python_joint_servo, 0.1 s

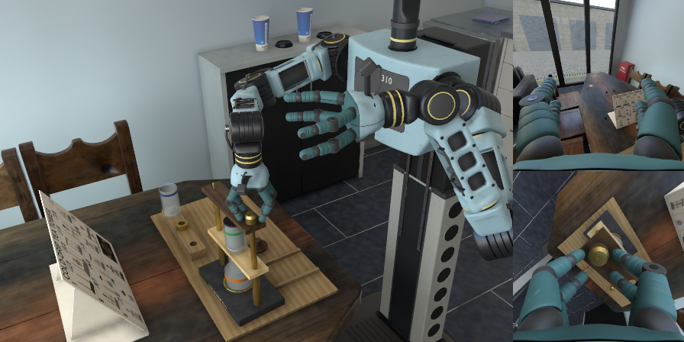R joints 77 5 -74 73 73 -100 102, 499 27 316, 0 0 -100, 79 -62 1, 36, tips 18 -26 131, 19 26 131, -19 24 131, -19 -24 131. L joints 29 47 14 131 -120 67 -76, 518 271 645, 93 -37 -7, -37 -93 2, 112, tips 19 66 131, 19 -66 131, -19 -66 131, -19 66 131. Torso joints 759. Base. Camera 900 886 992, -38 -77 -51, -88 47 -6
right.servo_j([1.351, 0.088, -1.287, 1.268, 1.271, -1.750, 1.784])
right.gripper.move(0.036)
right.move_thumb(0.018, -0.026, 0.131)
right.move_index(0.019, 0.026, 0.131)
right.move_middle(-0.019, 0.024, 0.131)
right.move_ring(-0.019, -0.024, 0.131)
left.servo_j([0.511, 0.819, 0.249, 2.294, -2.088, 1.164, -1.325])
left.gripper.move(0.112)
left.move_thumb(0.019, 0.066, 0.131)
left.move_index(0.019, -0.066, 0.131)
left.move_middle(-0.019, -0.066, 0.131)
left.move_ring(-0.019, 0.066, 0.131)
torso.move(0.759)
base.move(0.000, 0.000, 0.000)

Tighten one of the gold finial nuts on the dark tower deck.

right.servo_j([1.381, 0.089, -1.318, 1.220, 1.303, -1.719, 1.038])
right.gripper.move(0.035)
right.move_thumb(0.019, -0.027, 0.131)
right.move_ring(-0.019, -0.025, 0.131)
